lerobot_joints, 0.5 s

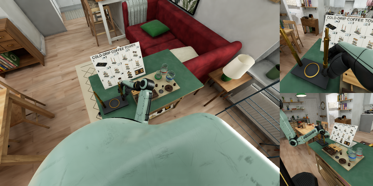R joints 48 6 112 45 -97 -12, 492 -178 124, 9 52 -85, 98 -17 0, 31, tips 20 31 149, 31 81 150, 8 81 150, -13 48 80. Torso joints 719. Camera 84 -40 833, 40 -30 -86, -60 -80 0
{"j1.pos": 47.7, "j2.pos": 5.6, "j3.pos": 112.3, "j4.pos": 45.2, "j5.pos": -97.3, "j6.pos": -12.2, "grip.pos": 27, "thumb_x.pos": 19.5, "thumb_y.pos": 30.9, "thumb_z.pos": 148.7, "index_x.pos": 30.7, "index_y.pos": 81.4, "index_z.pos": 150.0, "middle_x.pos": 8.1, "middle_y.pos": 81.4, "middle_z.pos": 149.6, "ring_x.pos": -13.4, "ring_y.pos": 48.3, "ring_z.pos": 79.8, "t1.pos": 719.3}

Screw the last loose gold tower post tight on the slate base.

{"j1.pos": 47.7, "j2.pos": 5.5, "j3.pos": 112.4, "j4.pos": 45.2, "j5.pos": -97.2, "j6.pos": -12.2, "grip.pos": 15, "thumb_x.pos": 19.6, "thumb_y.pos": 38.8, "thumb_z.pos": 148.8, "index_x.pos": 30.7, "index_y.pos": 73.4, "index_z.pos": 150.0, "middle_x.pos": 8.1, "middle_y.pos": 73.7, "middle_z.pos": 149.7, "ring_x.pos": -13.3, "ring_y.pos": 48.3, "ring_z.pos": 79.3, "t1.pos": 719.3}
